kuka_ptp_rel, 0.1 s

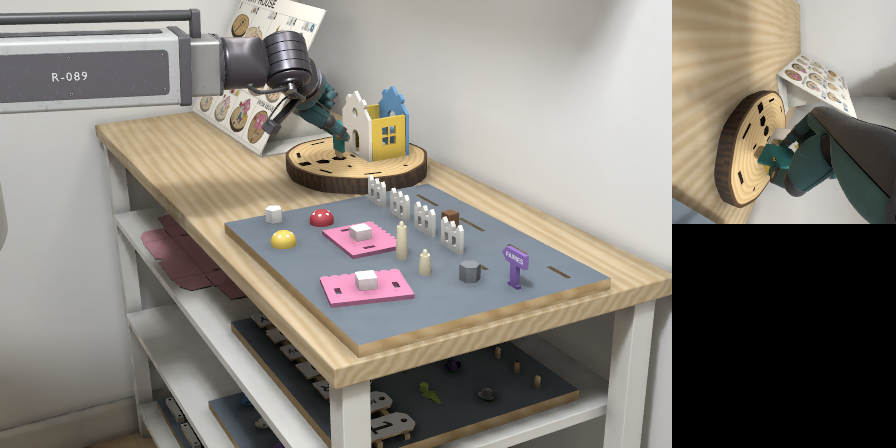R joints 8 87 26 52 -58 -130, 684 43 104, 72 -1 -70, 1 100 0, 9, tips 15 27 122, 16 69 123, 7 33 71, -8 29 64, -17 31 56. Torso joints 583. Base. Camera 16 -1266 505, 42 83 -36, 89 -46 -3

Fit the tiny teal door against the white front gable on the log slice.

PTP_REL {A1 -2.08, A2 -0.03, A3 9.4, A4 -0.76, A5 1.63, A6 1.56}
GRIP(0.0)
